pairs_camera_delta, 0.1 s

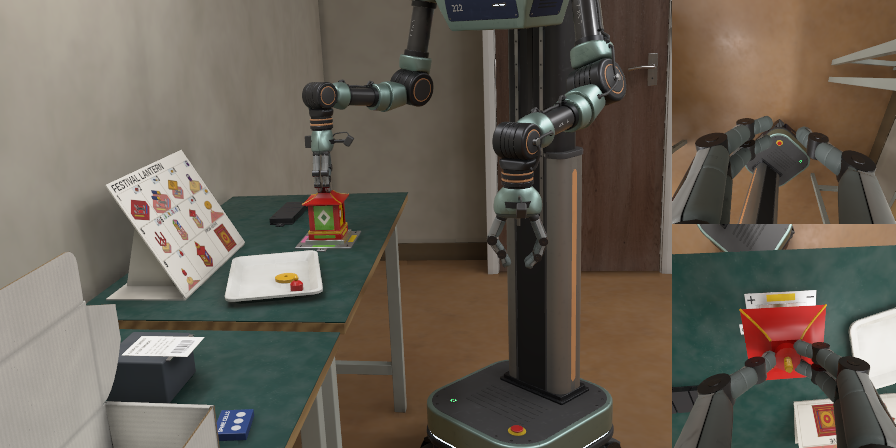R -28 -101 2035, 6 98 21, -20 22 -95, 17, tips 0 -16 144, 12 18 146, -12 18 146. L 357 69 1520, 7 96 26, -98 2 19, 26, tips 0 22 146, 12 -20 146, -12 -20 146. Base. Camera 583, -7 -96 -26

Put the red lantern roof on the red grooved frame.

R: position x=+2 y=+10 z=+4 rotation rx=+0.2 ry=+0.1 rz=-0.3 grip=-15 thumb thumb_x=+0 thumb_y=+35 thumb_z=-23 index index_x=+0 index_y=-32 index_z=-16 middle middle_x=+0 middle_y=-31 middle_z=-16 | L: position x=-1 y=+0 z=+0 rotation rx=+0.0 ry=+0.0 rz=-0.1 grip=+1 thumb thumb_x=+0 thumb_y=+0 thumb_z=+0 index index_x=+0 index_y=+0 index_z=+0 middle middle_x=+0 middle_y=+0 middle_z=+0 | base forward=+0 left=+0 turn_left=+0.0
